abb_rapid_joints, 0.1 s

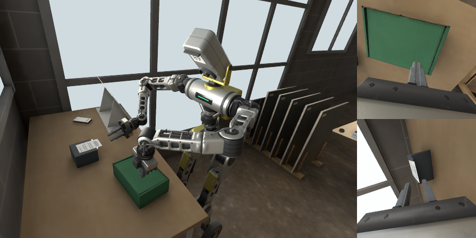R joints 49 71 -90 119 -31 -54 22, 497 -306 97, 96 -3 -27, -27 2 -96, 30. L joints 91 23 -97 75 99 -76 51, 524 74 133, 0 -17 -99, 0 99 -17, 0. Torso joints 450. Base. Camera 837 588 736, -61 -63 -48, -75 65 8
T_ROB_R: MoveAbsJ [49.1,71.1,-89.5,118.6,-31.4,-53.9,21.5], vmax, fine, tool0;
T_ROB_R: g_MoveTo 29.8;
T_ROB_L: MoveAbsJ [91.4,23.4,-97.2,75.3,99.2,-76.3,50.8], vmax, fine, tool0;
T_ROB_L: g_MoveTo 0.0;
Set_torso [450.4];
Set_base [0.0,0.0,0.0];

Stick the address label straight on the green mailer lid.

T_ROB_R: MoveAbsJ [47.5,70.3,-89.1,114.8,-37.9,-53.3,26.1], vmax, fine, tool0;
T_ROB_L: MoveAbsJ [91.4,23.5,-97.2,75.4,99.1,-76.2,50.9], vmax, fine, tool0;
T_ROB_L: g_MoveTo 0.1;
Set_base [-0.2,0.0,0.0];
